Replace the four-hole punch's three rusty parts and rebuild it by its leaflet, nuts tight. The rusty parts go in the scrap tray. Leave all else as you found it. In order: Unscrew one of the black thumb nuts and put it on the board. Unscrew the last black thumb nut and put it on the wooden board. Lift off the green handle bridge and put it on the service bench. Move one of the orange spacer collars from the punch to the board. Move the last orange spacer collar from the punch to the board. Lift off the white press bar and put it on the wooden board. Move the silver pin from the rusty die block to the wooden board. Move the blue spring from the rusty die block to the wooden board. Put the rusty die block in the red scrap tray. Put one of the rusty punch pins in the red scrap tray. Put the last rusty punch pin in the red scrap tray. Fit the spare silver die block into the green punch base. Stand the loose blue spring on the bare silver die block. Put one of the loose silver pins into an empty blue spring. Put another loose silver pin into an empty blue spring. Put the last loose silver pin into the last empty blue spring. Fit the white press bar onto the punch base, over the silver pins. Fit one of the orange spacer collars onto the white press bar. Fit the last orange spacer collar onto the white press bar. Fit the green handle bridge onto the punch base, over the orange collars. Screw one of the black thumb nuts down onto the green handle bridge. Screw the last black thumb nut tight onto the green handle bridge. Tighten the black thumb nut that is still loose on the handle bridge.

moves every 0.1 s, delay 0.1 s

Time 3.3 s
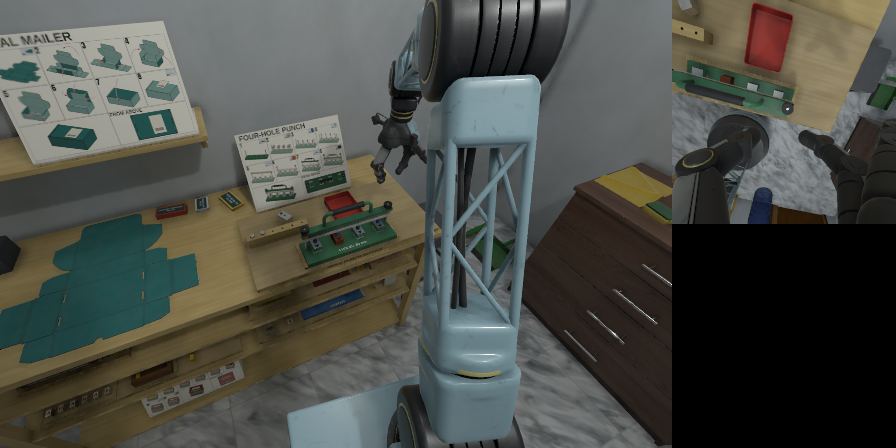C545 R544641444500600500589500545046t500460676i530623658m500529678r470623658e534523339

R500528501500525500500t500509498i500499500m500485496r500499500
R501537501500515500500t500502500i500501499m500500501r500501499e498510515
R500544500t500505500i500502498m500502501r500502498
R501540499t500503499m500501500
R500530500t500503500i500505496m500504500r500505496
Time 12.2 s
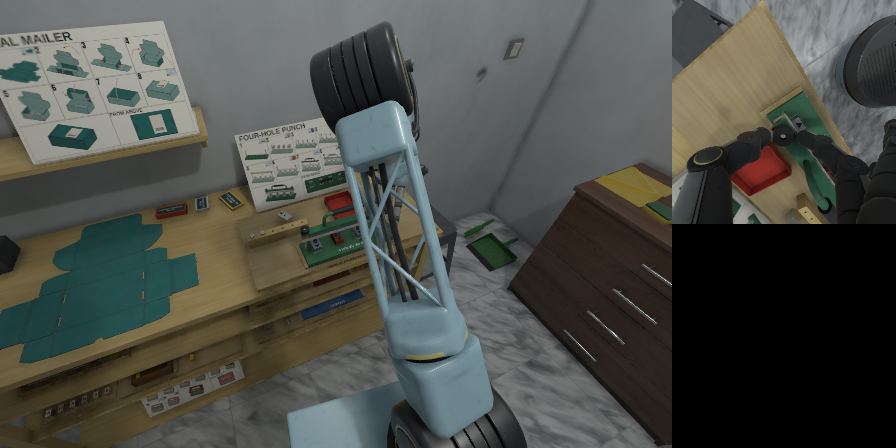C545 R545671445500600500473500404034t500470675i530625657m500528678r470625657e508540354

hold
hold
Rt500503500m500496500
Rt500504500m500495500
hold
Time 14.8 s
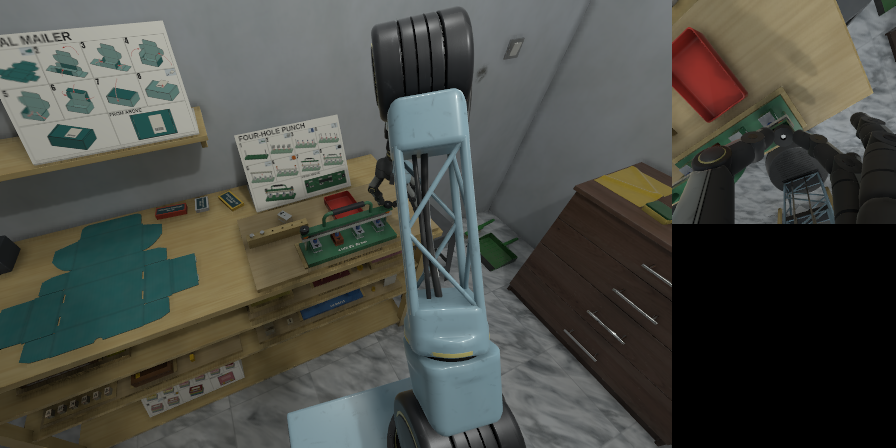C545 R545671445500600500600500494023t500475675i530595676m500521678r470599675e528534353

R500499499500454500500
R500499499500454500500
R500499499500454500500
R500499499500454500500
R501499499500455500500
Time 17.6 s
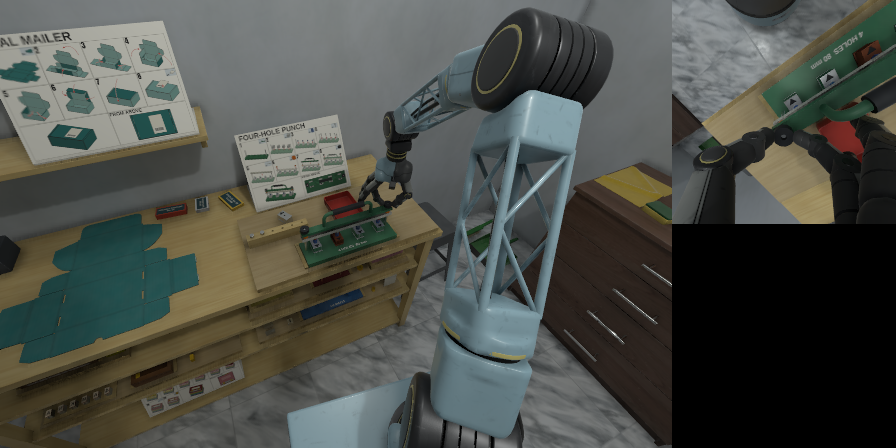C545 R545671445500600500403500525023t500476676i530594676m500522678r470595676e562535352

Rt500507498m500487496
R500499500t500503499m500495498
R501499501500501500500t500499500m500501500
R501499501
R500499501500501500500t500499500
R500499500t500499500m500500499
Rt500497500m500502500
Rt500495500m500504500
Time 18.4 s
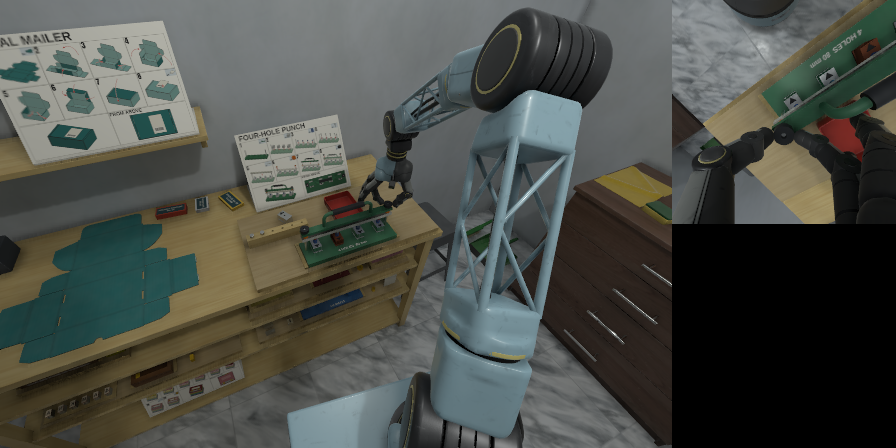C545 R545670445500600500403500526027t500474676i530594676m500524678r470595676e562535352

Rt500497500
Ri500513494r500512494
Ri500520489r500519489
R500500500500502500500i500523486r500520488
R500500500500506500500r500516489
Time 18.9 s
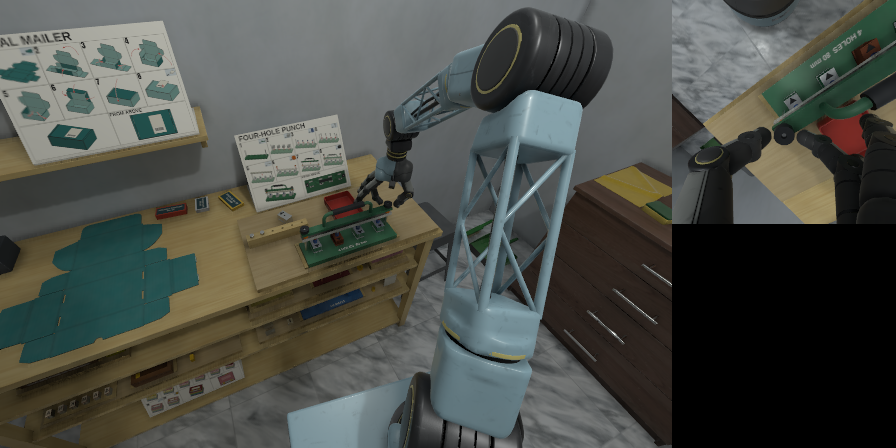C545 R545670445500600500404500527033t500471676i530612667m500528678r470611668e561535352

R500500500500520500500i500512491r500513490
R500500500500536500500i500507494
R500500500500544500500
R500500500500546500500r500503498
R500499500500546500500i500502499
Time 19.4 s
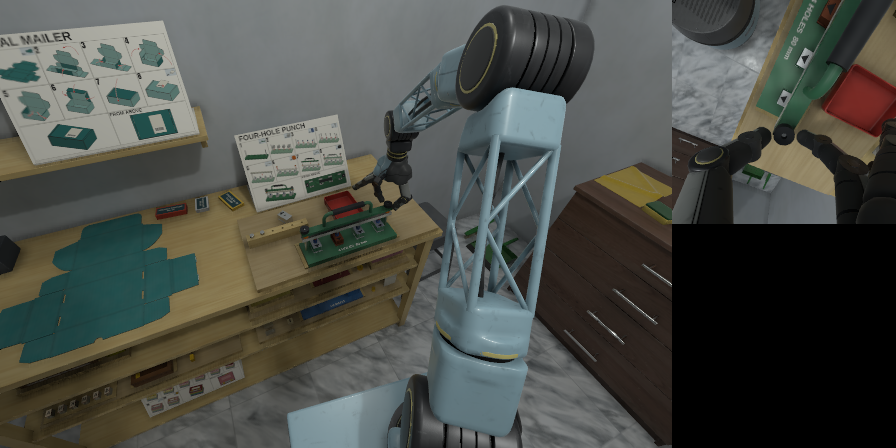C545 R545671445500600500440500580034t500471676i530624658m500528678r470624658e553533352

R500499500500546500500
R500500499500546500500
R500500499500546500500
R500500500500545500500
R500500500500545500500
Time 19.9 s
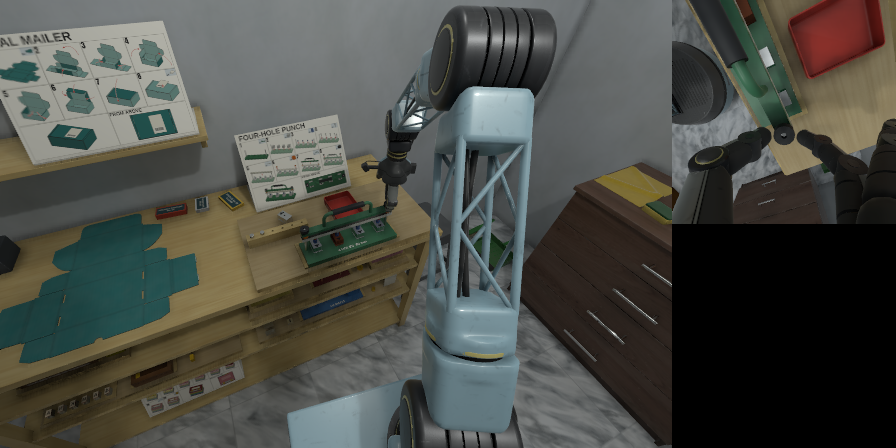C545 R545670445500600500524500597034t500471676i530624658m500528678r470625657e543532352

R500500500500545500500
R500500500500546500500
R500500500500546500500
R500501500500545500500
R500501499500545500500e485502501
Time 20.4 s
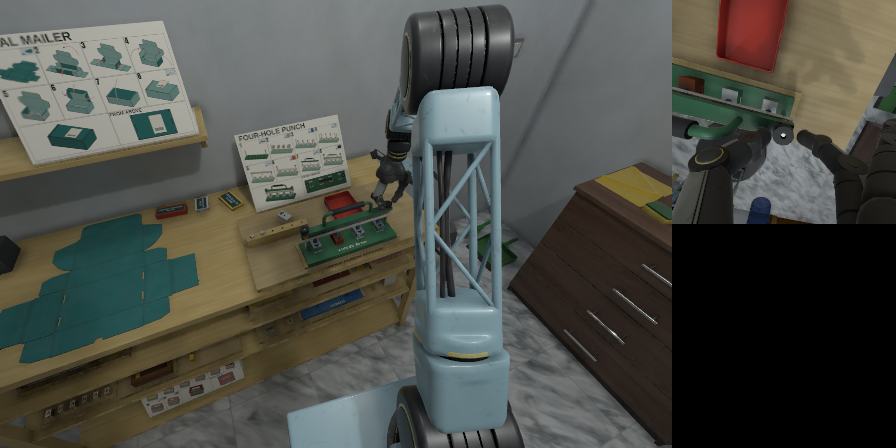C545 R545670445500600500590500543034t500471676i530624658m500528678r470625657e532533352

R500500499500546500500
R500499500500546500500
R499500500500545500500
R500500500500545500500
R501500500500546500500
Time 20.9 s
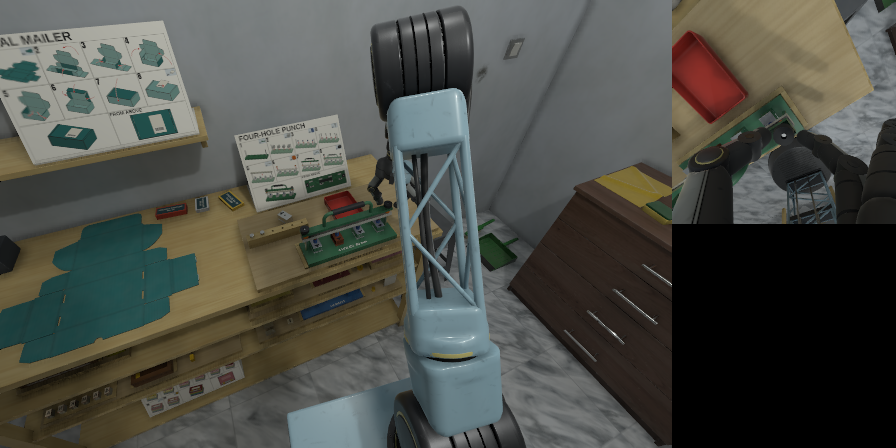C545 R545670445500600500591500458034t500471676i530624658m500528678r470625657e523534352

R500500500500546500500
R499501500499545500500
R500500500499545500500
R500500500500545500500
R500500500500546500500
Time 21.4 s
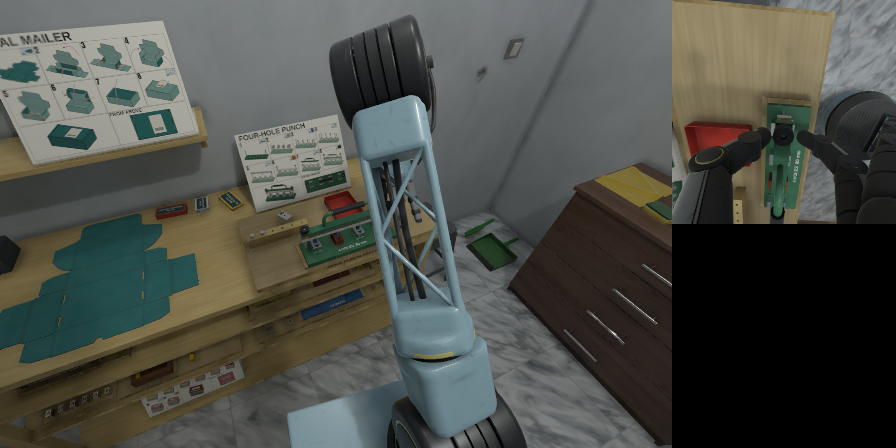C545 R545670445500600500525500403034t500471676i530624658m500528678r470625657e511538354

R501500500500546499500
R501501500500536499500
R500501500500518500500
hold
hold
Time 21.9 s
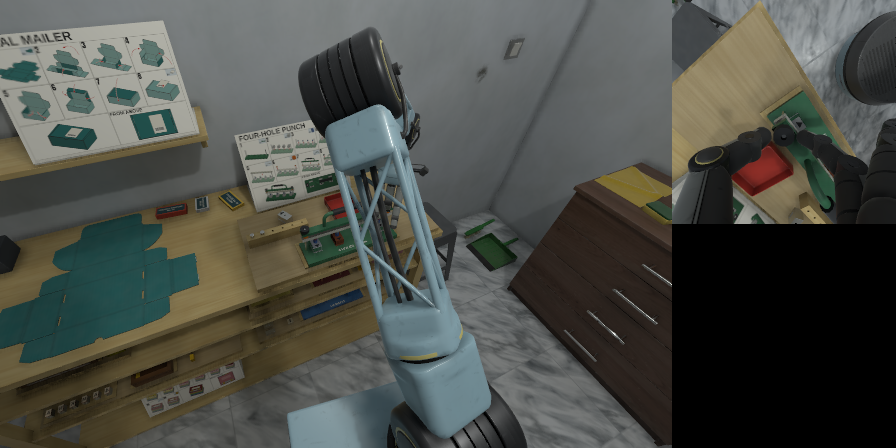C545 R545670445500600500473500404034t500471676i530624658m500528678r470625657e504541354

hold
Rt500503500m500496500
Rt500505500m500494500
Re495503501
Rt500505500m500494499
R499500500t500501500m500499499
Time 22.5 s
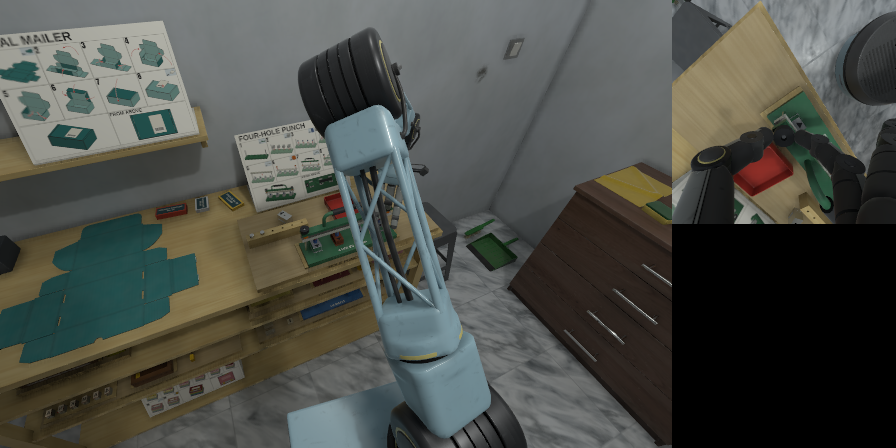C545 R545670445500600500474500403026t500474676i530624658m500524679r470625657e503542355

Rt500503499m500493498r500499501
Rt500506498i500497503m500488496r500495504
Rt500509496i500492506m500483494r500493506
R500500500500499500500t500509497i500490508r500493506
R500499500500496500500t500510497r500492506e497502501
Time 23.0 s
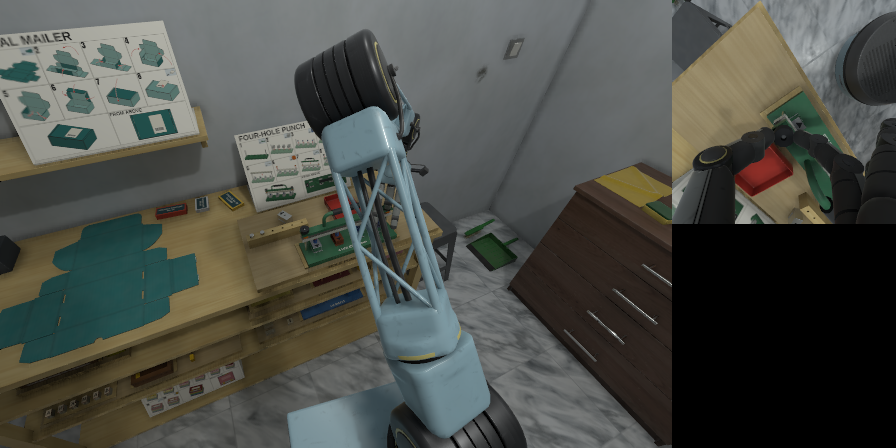C545 R545671445500600500474500403023t500476675i530618662m500522678r470620661e503542354

R500499500500486500500t500509497i500492506r500492506
R500499500500470500500i500492505r500492506
R500499500500458500500i500492505r500492505
R500499500500454500500i500492505r500492505
R500499500500454500500i500492504m500485495r500495503
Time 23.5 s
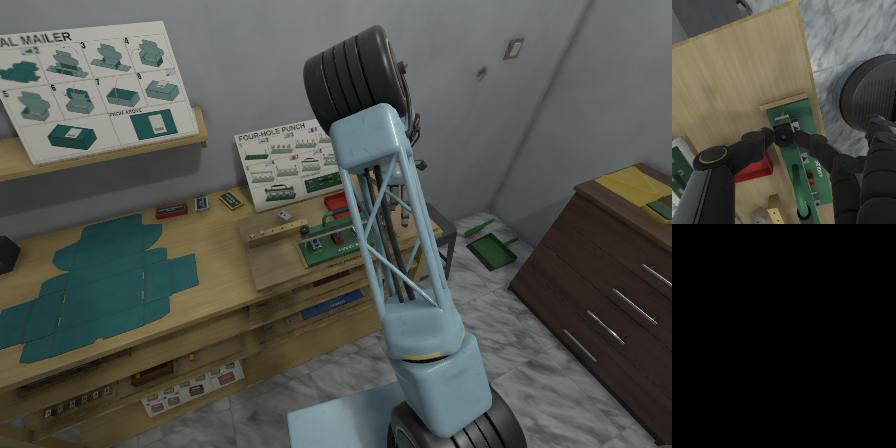C545 R545671445500600500524500403023t500476675i530607670m500522678r470608670e509539354

R500499500500454500500r500494503
R499499499500454500500
R500499499500454500500i500495502
R500499499500454500500i500495502r500495502
R500499499500455500500
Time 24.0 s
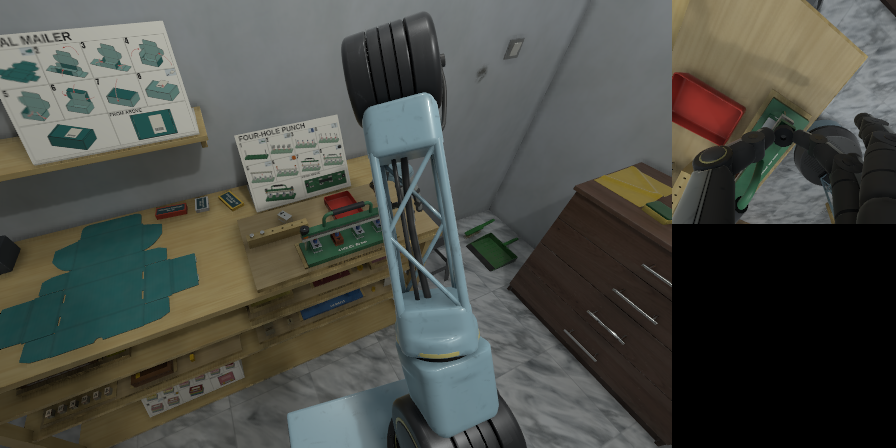C545 R545671445500600500590500457022t500475675i530598675m500521678r470600674e520535353

R500499499500455500500r500495502
R500499499500454500500
R500499499500454500500
R500499499500454500500
R500498499500454500500
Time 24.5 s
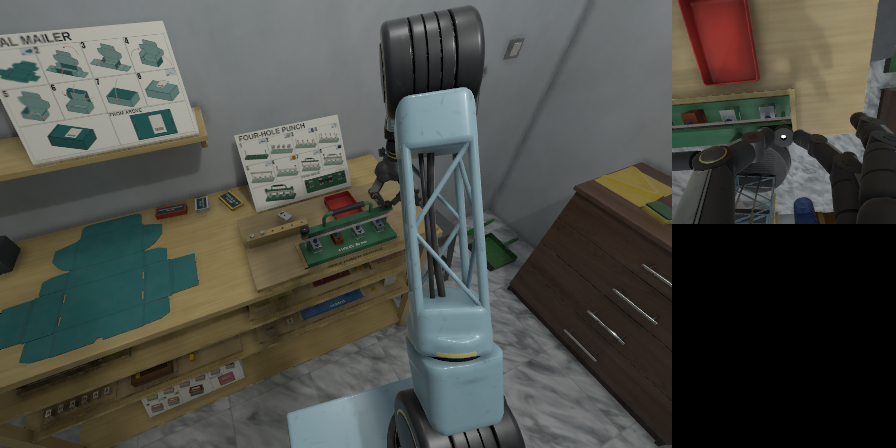C545 R545671445501600500591499542023t500476675i530595676m500522678r470595676e531533352

R500498499500455500500
R501499499500455500500
R501499499500454500500
R501498499500454500500
R501498499500454500500
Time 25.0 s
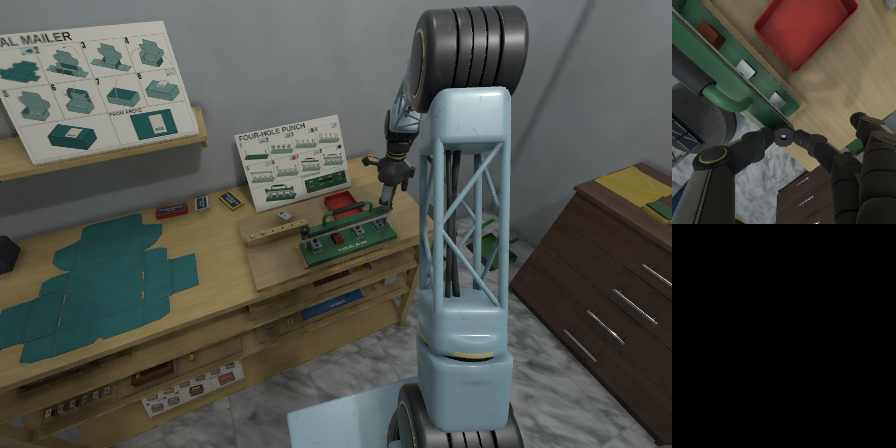C545 R545671445500600501525499597023t500476675i530595676m500522678r470595676e541532352

R501499499500454500500
R501499500500455500500
R501498500500455500500
R501498500500454500500
R501498500500454500500
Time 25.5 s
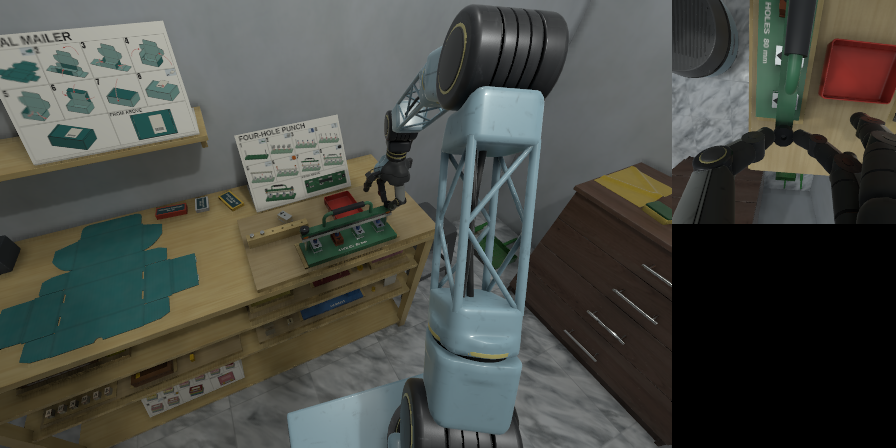C545 R545671445500600500441500581023t500476675i530595676m500522678r470595676e551533351

R501498500500454500500
R501498500500458500500
R501498501500474500500
hold
hold
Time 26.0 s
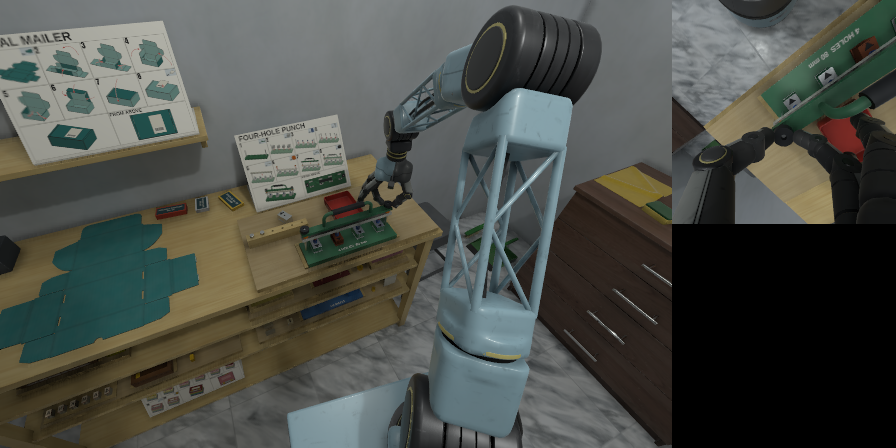C545 R545671445500600499403500525023t500476675i530595676m500522678r470595676e558534352

hold
hold
R500500500500500500500
hold
hold
hold
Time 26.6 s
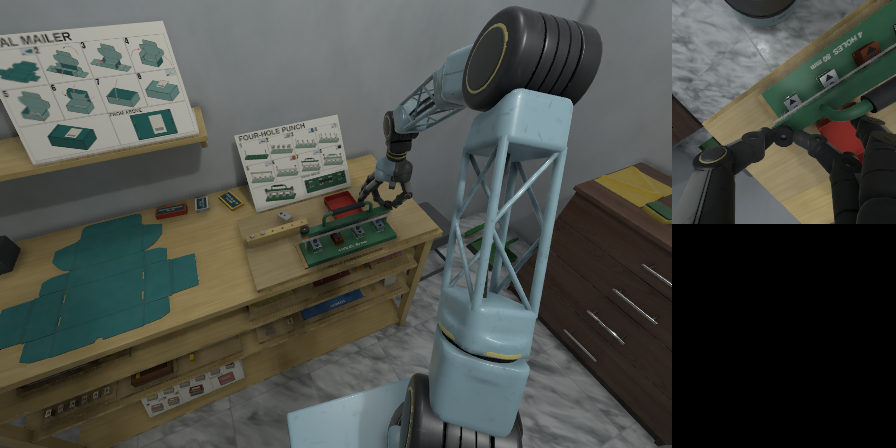C545 R545671445500600499403500525023t500476675i530595676m500522678r470595676e558534352

Rt500506498m500491497
R501498501t500501500m500498500
Rt500499500m500501500
hold
Rt500499499m500500499
Rt500499500m500501500
Rt500495500m500504500
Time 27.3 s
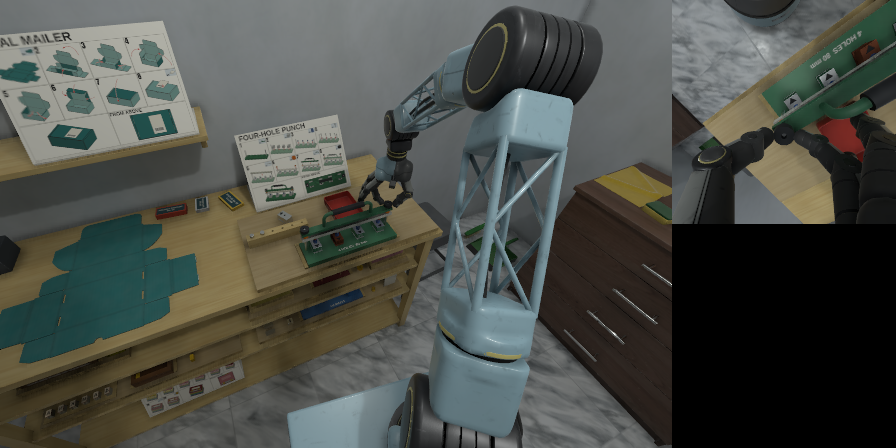C545 R545670445500600499403500525027t500474675i530595676m500524679r470595676e558534352

Rt500496500
Rt500497500i500505498r500505497
Ri500517491r500516491
R500500500500502500500i500520489m500500499r500517491
R500500500500504500500i500519488r500521487
R500500500500512500500i500515489r500515489
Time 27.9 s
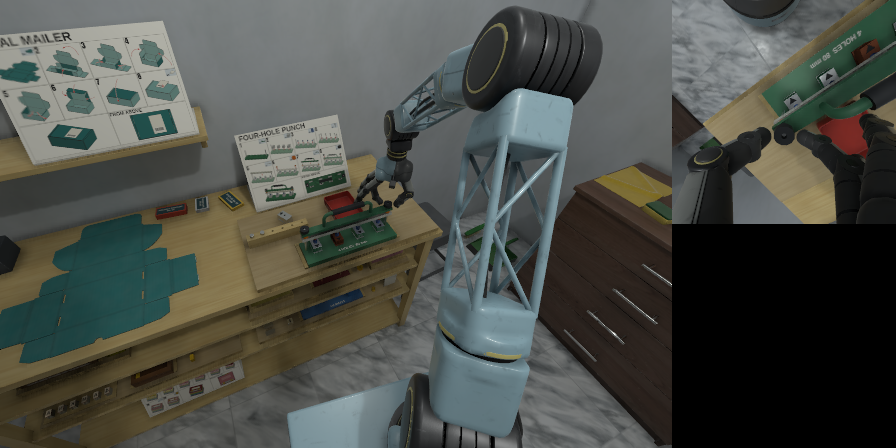C545 R545670445500600499404500527033t500471675i530611667m500527678r470610668e558534352

R500499500500528500500i500510492r500511491
R499499500500541500500
R499500500500546500500i500503497
R500500499500546500500r500502499
R501500499500546500500
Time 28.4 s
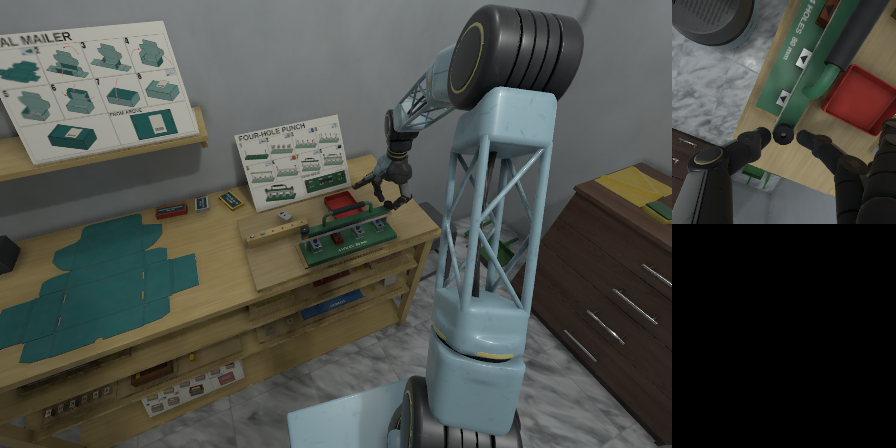C545 R545670445500600500440500580033t500471675i530624658m500527678r470623658e549532352

R500500499500546500500
R500500500500545500500
R500500500500545500500
R500500500500546500500
R500500500499546500500
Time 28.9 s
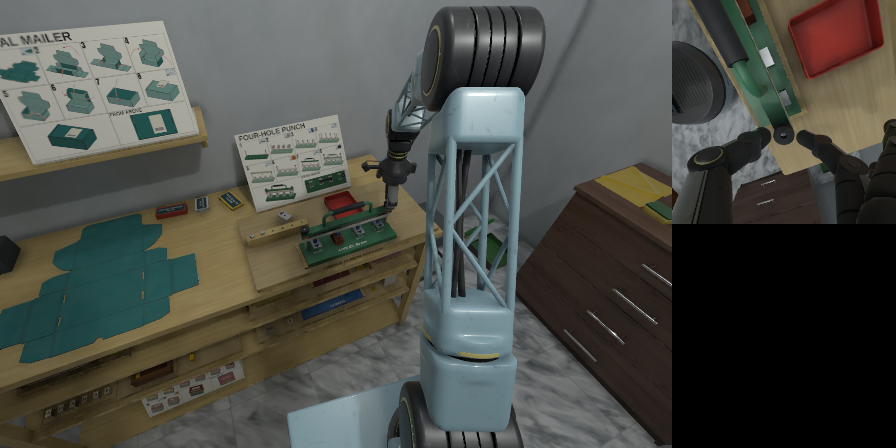C545 R545670445500600500524500597033t500471675i530624657m500527678r470625657e539532352

R500500500499545500500
R500501500500545500500
R500500500500546500500
R500500500500546500500
R500500500500545500500
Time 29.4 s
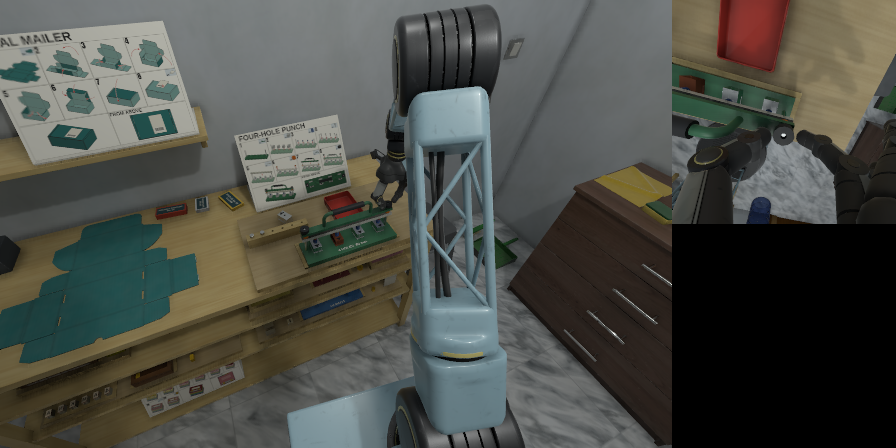C545 R545670445500600500590500543033t500471675i530624657m500527678r470625657e528533352

R500500500500545500500
R500500500500545500500
R500500500500546499500
R500500499500546499500
R500500499500545500500
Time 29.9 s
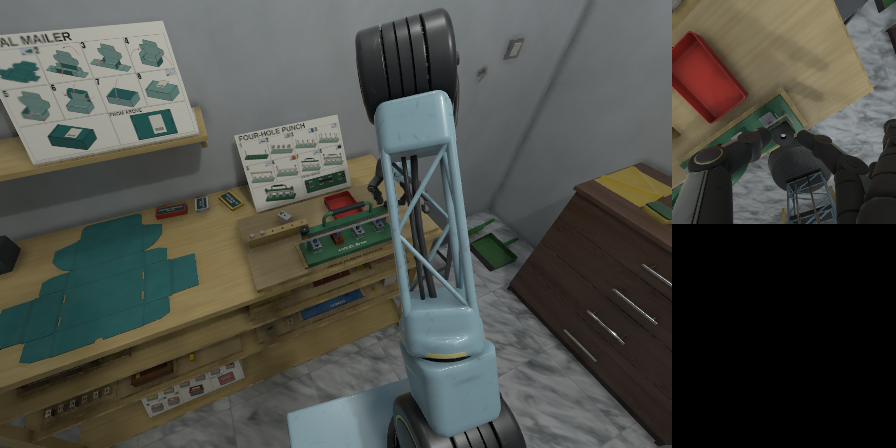C545 R545670445500600500590500457033t500471675i530624657m500527678r470625657e517536353

R501500500500545500500
R501501500500546500500
R499501500499546500500
R500500500499545500500
R500500500500545500500
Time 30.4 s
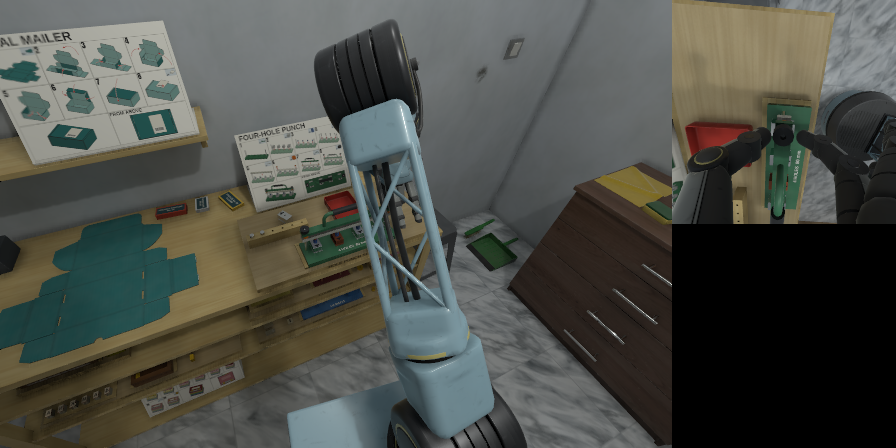C545 R545670445500600500524500403033t500471675i530624657m500527678r470625657e506541354

R500500500500543500500
R500500500500528500500
R500501501500510500500
R501500500
hold
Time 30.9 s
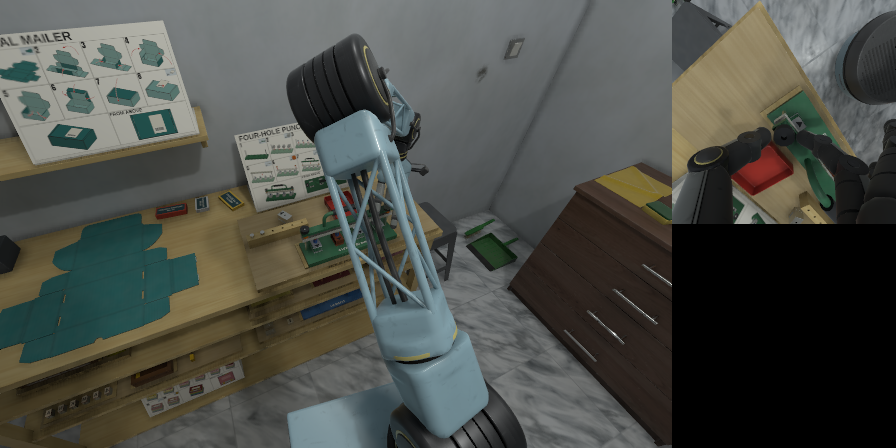C545 R545670445500600500473500404033t500471675i530624657m500527678r470625657e500544355

Rm500499500
Rt500504500m500496500
Rm500495500
hold
Rt500504500m500495500
Rt500504500m500501500
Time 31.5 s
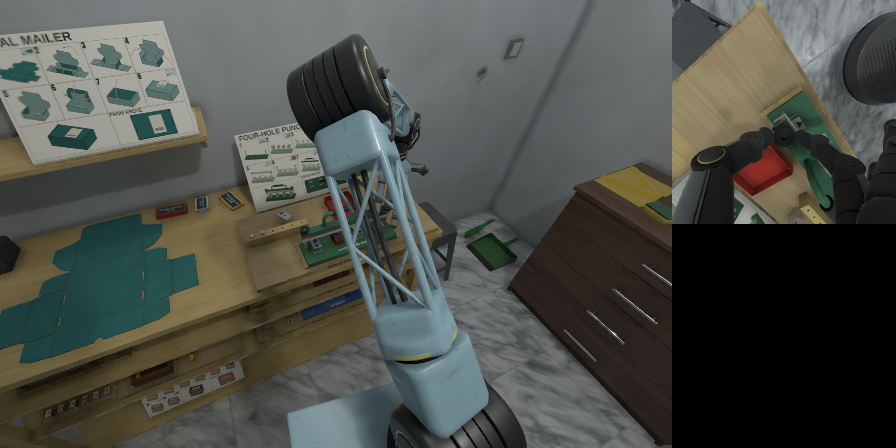C545 R545670445500600500474500403026t500475676i530624657m500525678r470625657e500543355

Rt500501501m500501500
Rt500502499i500499501m500494498r500499501
Rt500505498i500494505m500487496r500495504
Rt500509497i500493506m500484495r500493506
Ri500492506r500493506
R500500500500497500500t500509497i500492506m500485495r500492506
R500500500500493500500i500492506r500492506
R500500500500478500500i500492505r500492506
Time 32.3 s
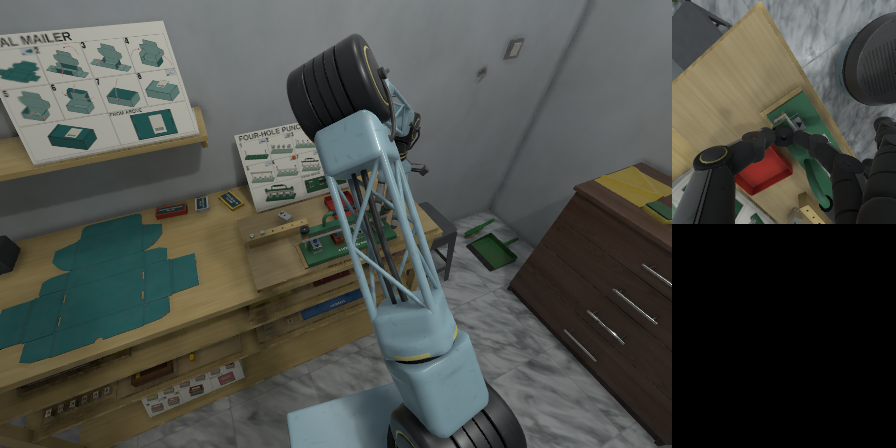C545 R545670445500600500477500403022t500476675i530615665m500522678r470615665e501543355

R500500500500463500500i500492505r500492505
R500500500500456500500i500492505r500492505
R500500500500454500500i500492505r500495503
R500499500500454500500i500492505r500494503
R500499499500454500500i500492504
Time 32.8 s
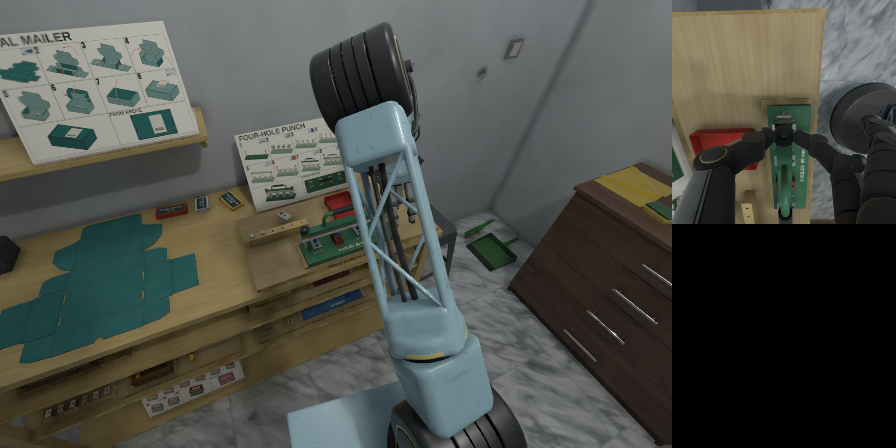C545 R545670445500600500548500412022t500476675i530603672m500522678r470605672e511538354

R500500499500454500500
R500500499500454500500r500496502
R500499499500454500500i500497501r500496502
R500499499500454500500
R500499499500454500500
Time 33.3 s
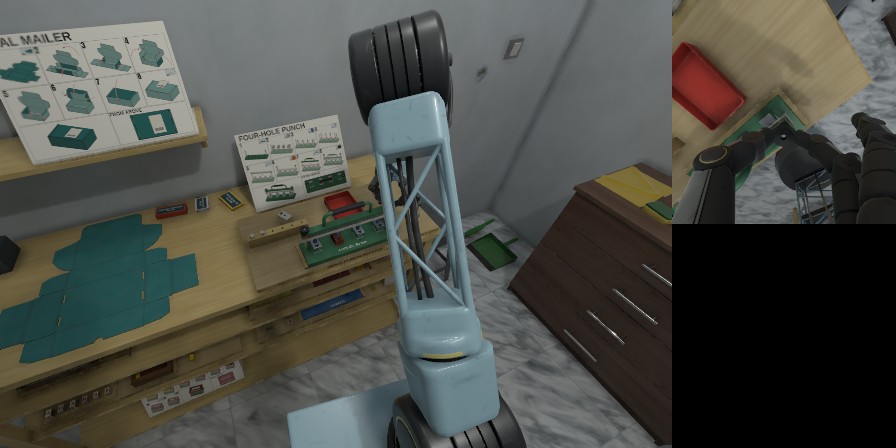C545 R545670445500600500598500482022t500476675i530595676m500521678r470598675e522535353

R500499499500455500500m500486495r500497501
R500499499500455500500
R500499499500454500500
R500499499500454500500
R501499499500454500500
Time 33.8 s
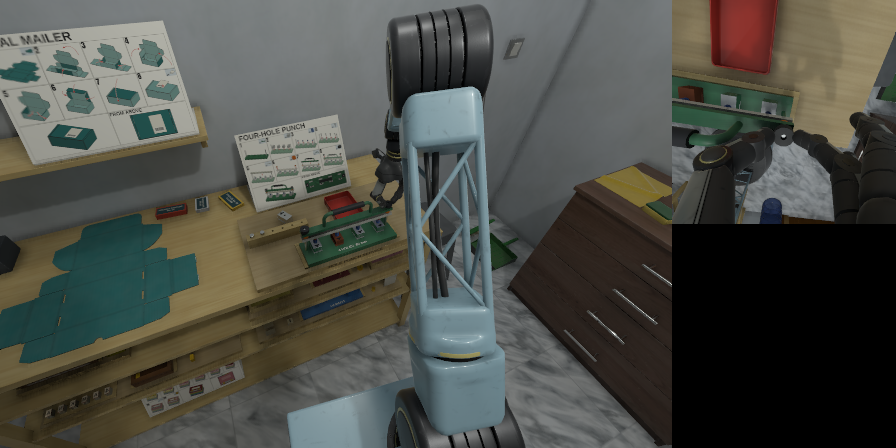C545 R545670445500600500576499565022t500476675i530594676m500522678r470595676e532533352

R501499499500454500500
R501499499500455500500
R501499499500455500500
R501499499500454500500
R501499500500454500500
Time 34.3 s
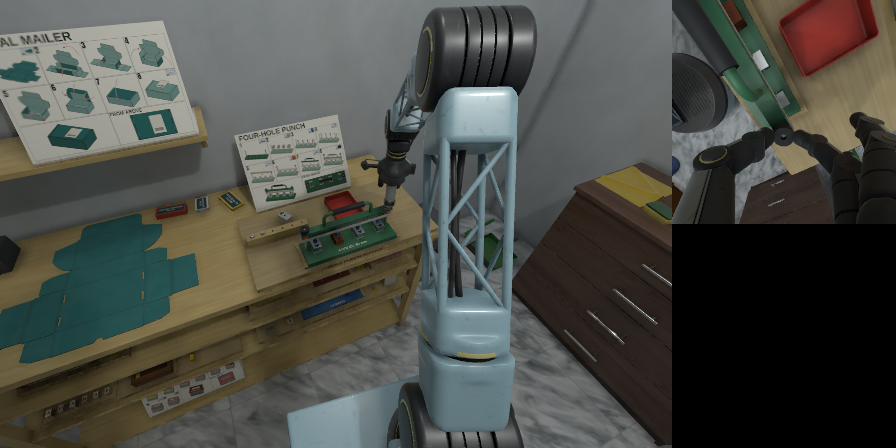C545 R545670445500600500499500600022t500476675i530594676m500522678r470595676e543532351

R501499500500455500500e523501500
R501499500500455500500
R501499500500454500500
R501499500500454500500
R501499500500454500500
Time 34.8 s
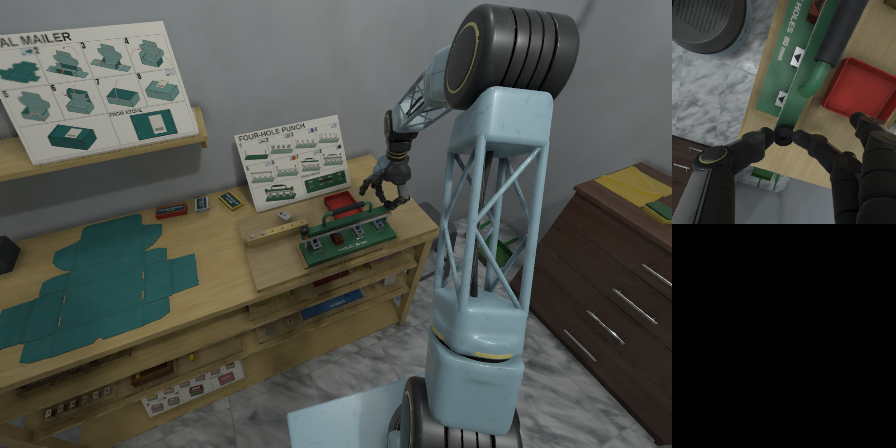C545 R545670445500600500422500562022t500476675i530594676m500521678r470595676e554533351

R501499501500465500500
R501499501500484500500
hold
hold
hold
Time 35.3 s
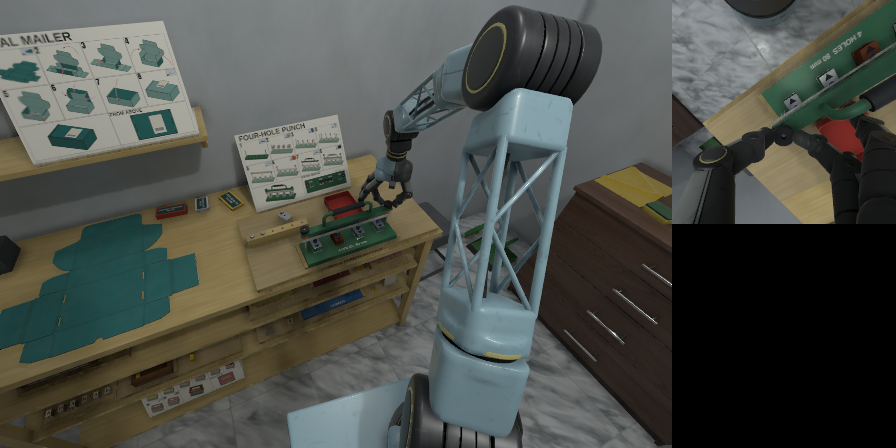C545 R545670445500600500403500525022t500476675i530594676m500522678r470595676e558534352

R500500500500500500500
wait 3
Rt500508498m500488496
Rt500503499m500495498
R501499501500501500500t500499500m500501500
hold
R500499501t500499500
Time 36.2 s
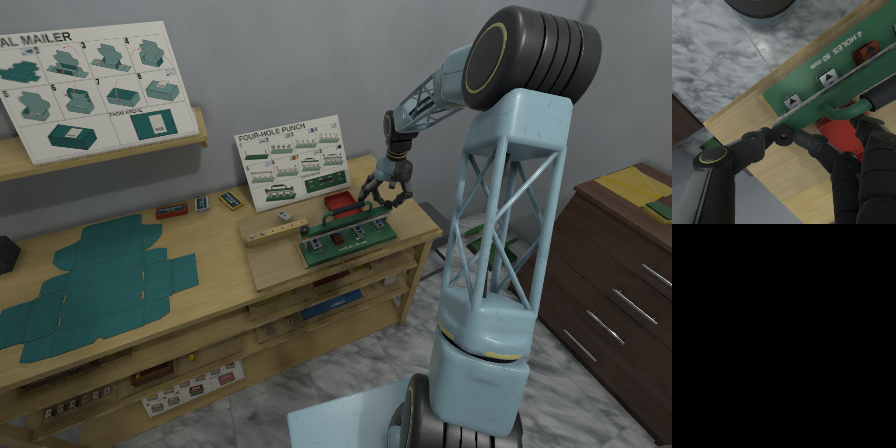C545 R545670445500600499403500526025t500475676i530594676m500523678r470595676e558534352

Rt500499500m500500499
Rt500497500m500502500
Rt500496500m500504500
Rm500503500
Rt500498500i500514493r500515492
Ri500517491m500501500r500517491
R500500500500502500500i500517490r500517490
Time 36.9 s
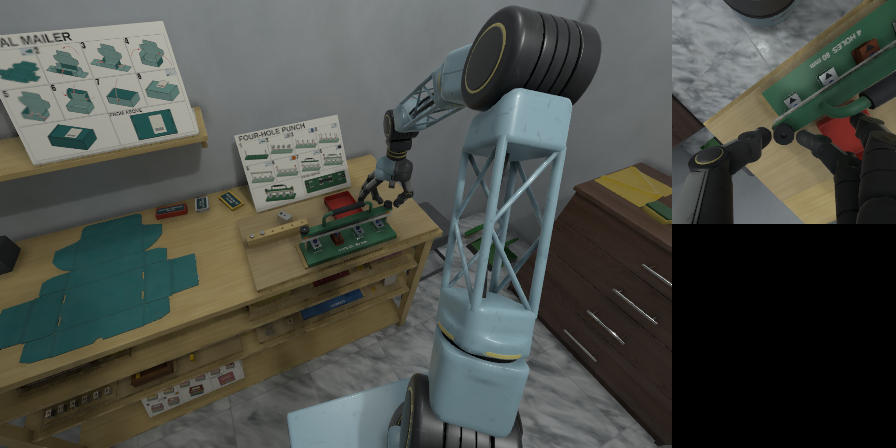C545 R545670445500600500403500526033t500471676i530601673m500527678r470601673e558534352

R500500500500506500500i500516489r500516489
R500500500500520500500i500514490r500514490
R500500499500536500500i500511492
R500500499500544500500i500506495r500505495
R500499500500546500500
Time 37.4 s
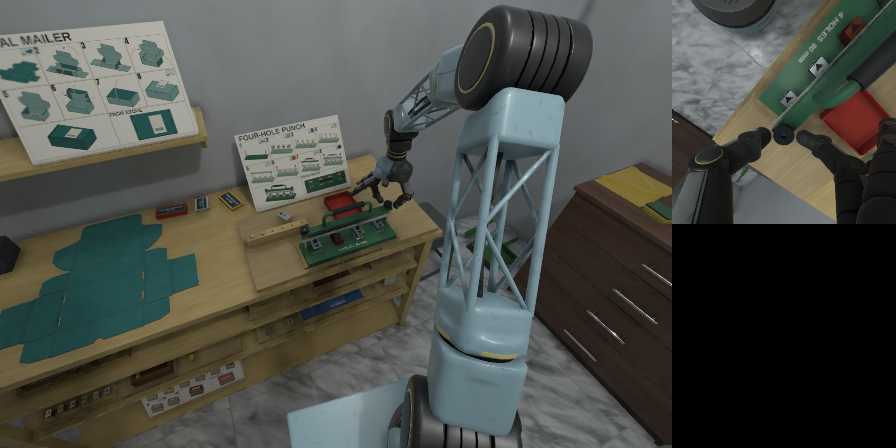C545 R545670445500600500421500561033t500471676i530623658m500527678r470622659e552533352

R500500500500546500500r500503497
R500500500500546500500i500502498
R500500499500546500500
R500500500500546500500
R500500500500545500500i500503497r500505496
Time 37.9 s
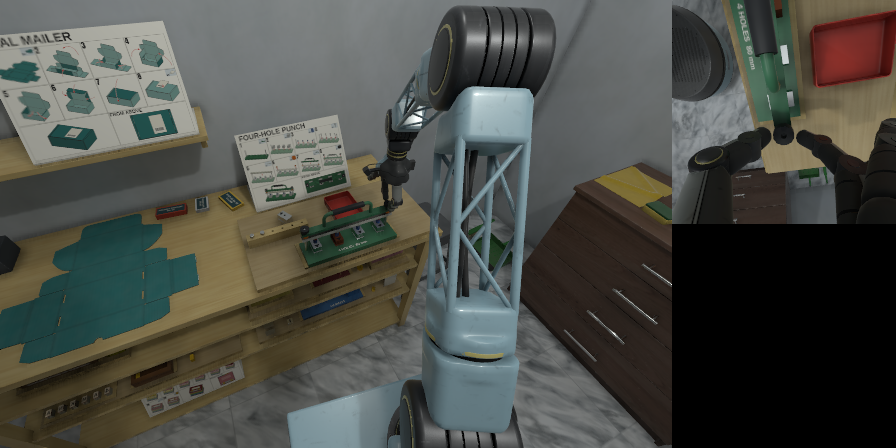C545 R545670445500600500498500600033t500471676i530623659m500527678r470621660e541532352

R500500500500545500500
R500500499500546500500r500503497
R499500500500546500500
R500500500500545500500
R500500500500545500500
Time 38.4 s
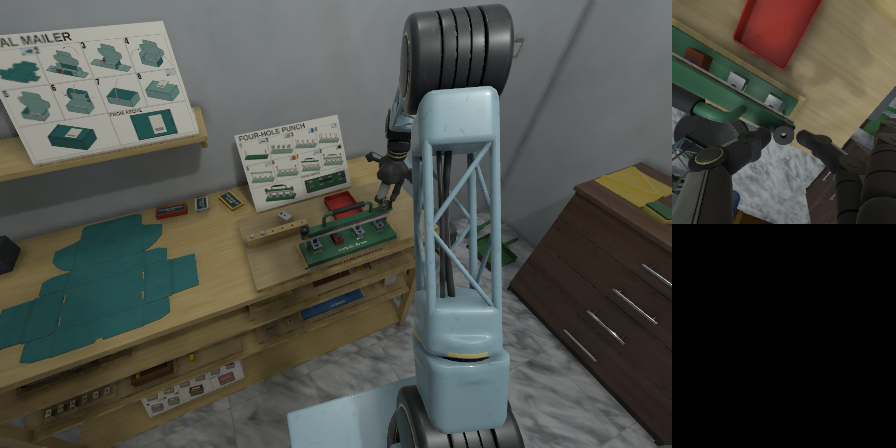C545 R545670445500600500576500565033t500471676i530622659m500527678r470625657e531533352

R500500500500545500500
R500500500500545500500
R500500500500546500500
R500500500500546500500
R500501500500545500500
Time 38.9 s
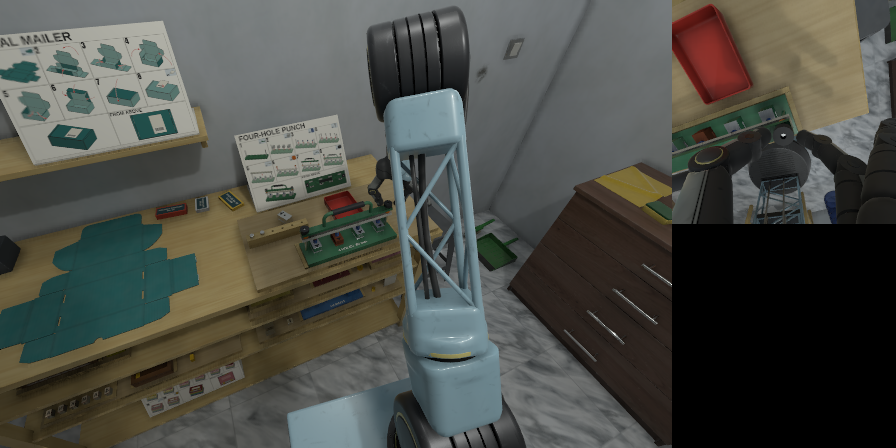C545 R545670445500600500598500483033t500471676i530622659m500527678r470625657e520535353

R500501500500545500500
R500500500500546500500
R500500500500546500500
R500501500499545500500
R500500500499545500500
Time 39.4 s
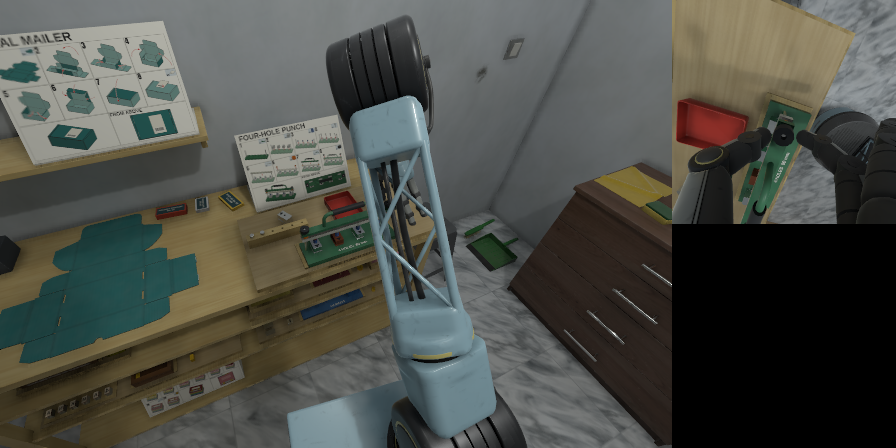C545 R545670445500600500549500413033t500471676i530622659m500527678r470625657e509539354

R500500500500546499500
R500500499500546499500
R500500500500536500500
R501500500500518500500
R501500500
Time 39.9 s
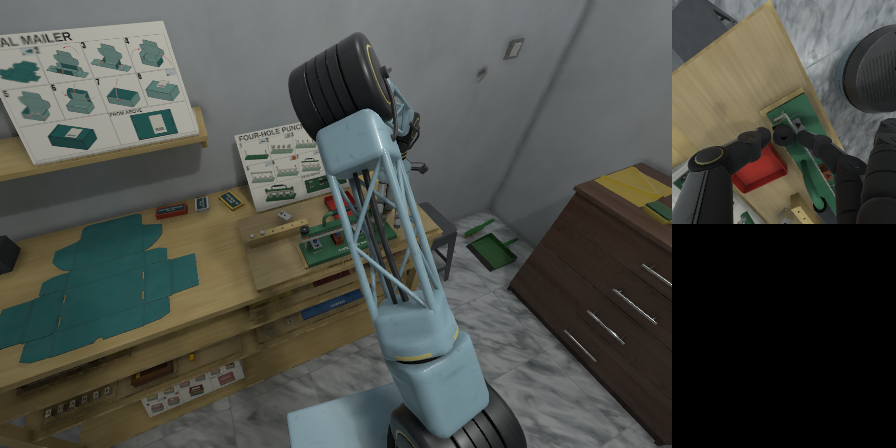C545 R545670445500600500475500403033t500471676i530622659m500527678r470625657e500543355

hold
hold
Rt500503500i500502498m500497500
Rt500505500m500495500
hold
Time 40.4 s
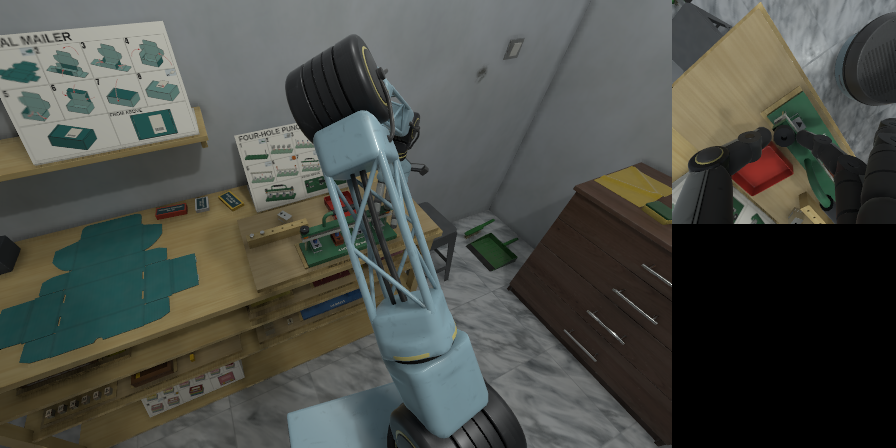C545 R545670445500600500474500403029t500472676i530621660m500525678r470625657e500544355

Rt500505500i500503497m500495500
Rt500505500m500501500
Rt500502500m500496499r500499501
Rt500505498i500501499m500491497r500495504
Rt500508497i500497503m500484495r500493506
R500500499500499500500i500493505r500493506
R500500500500496500500t500509497i500492506m500484495r500492506
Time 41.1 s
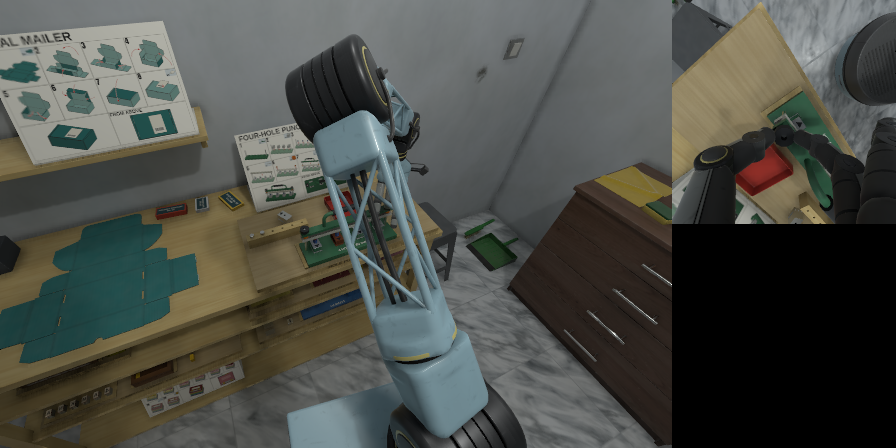C545 R545670445500600500474500403023t500476676i530618663m500522678r470620661e500543355

R500500500500486500500t500510497i500492506m500485495r500492506
R500500500500470500500i500492505r500492506
R500500500500458500500i500493505r500492505
R500499500500454500500i500496502r500492505
R500499500500454500500i500496502r500492505
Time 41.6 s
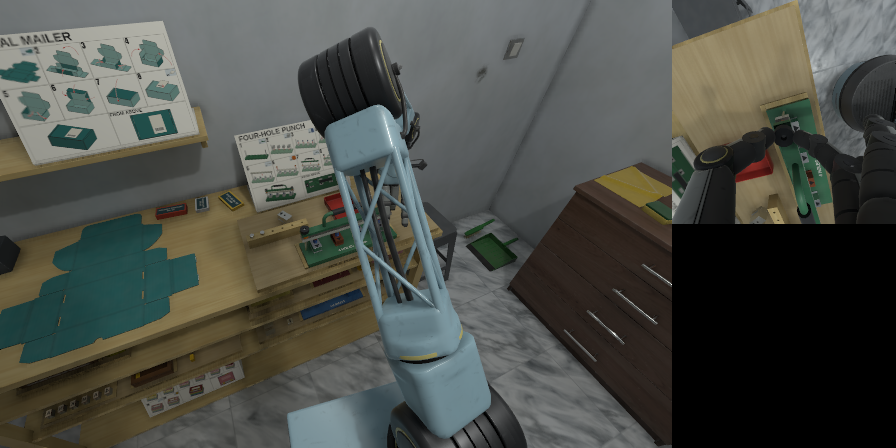C545 R545670445501600500524500403022t500476676i530607671m500522678r470608669e508540354

R500500499500454500500i500500499r500492505
R500499499500454500500r500492504
R500499499500455500500
R500500499500455500500
R500499499500454500500r500497501
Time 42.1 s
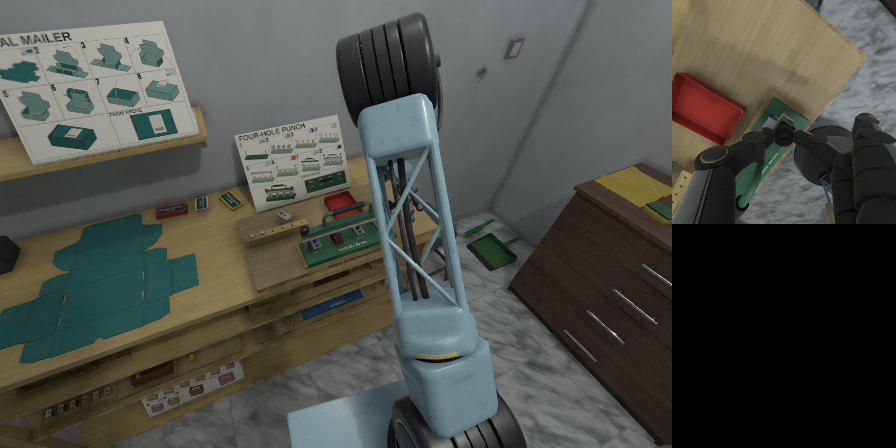C545 R545670445501600500590500457022t500476676i530601674m500522678r470597675e519535353

R500499499500454500500
R500499499500454500500
R500499499500454500500
R501499499500455500500
R501499499499455500500
